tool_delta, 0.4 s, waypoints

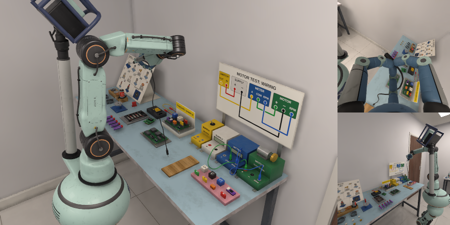R -151 438 1315, -70 43 56, 67 14 73, 2, tips 0 -8 129, 9 3 132, -9 3 132. Base. Camera 998, -1 48 88, 100 2 0

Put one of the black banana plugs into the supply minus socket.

R499499499500500500498t500501500i491497494m509498494 B500500500
